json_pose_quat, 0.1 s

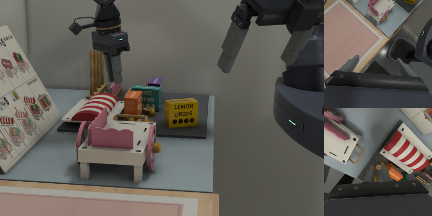R 573 -189 153, -13 -3 -99, 51 -86 -4, 20. L 356 404 314, 22 -41 -88, -88 -47 0, 110. Base. Camera 546 1111 444, -7 -96 -28, -100 7 2
{"right": {"position": [0.573, -0.189, 0.153], "rotation": [0.001, -0.961, -0.267, 0.066], "gripper": 0.020}, "left": {"position": [0.356, 0.404, 0.314], "rotation": [0.124, 0.833, -0.499, 0.206], "gripper": 0.110}, "base": [0.000, 0.000, 0.000]}

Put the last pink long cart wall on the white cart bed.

{"right": {"position": [0.574, -0.247, 0.151], "rotation": [0.000, -0.941, -0.334, 0.054]}, "left": {"position": [0.356, 0.404, 0.315], "rotation": [0.123, 0.833, -0.499, 0.205]}}
